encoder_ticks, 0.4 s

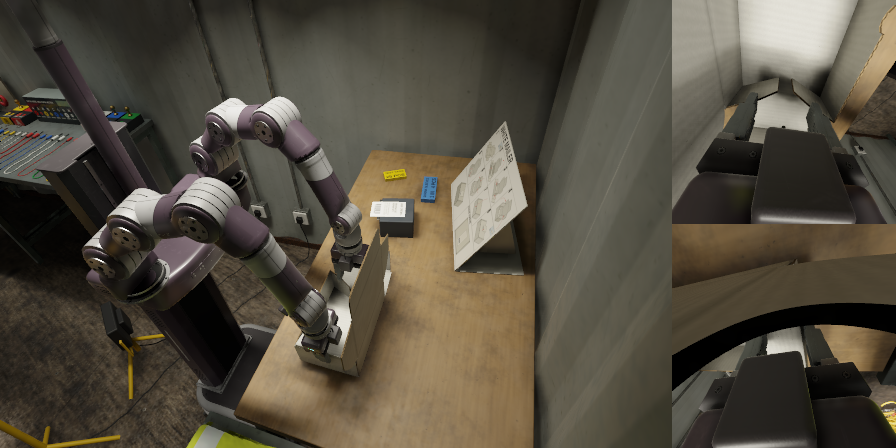R joints -3 51 12 96 27 23 -20, 472 -127 81, 0 18 -98, -3 -98 -18, 54. L joints -14 46 22 87 1 26 -79, 470 86 87, 0 0 -100, -100 4 0, 72. Torso joints 775. Base. Camera 754 -542 928, -33 66 -67, 93 33 -13
2011,2626,2183,3139,2352,2307,1824,54,1891,2567,2293,3038,2054,2343,1151,72,775,0,0,2048

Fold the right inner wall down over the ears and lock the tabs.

1942,2632,2199,3180,1909,2138,2311,51,1891,2578,2294,3031,2050,2342,1155,72,774,0,0,2048
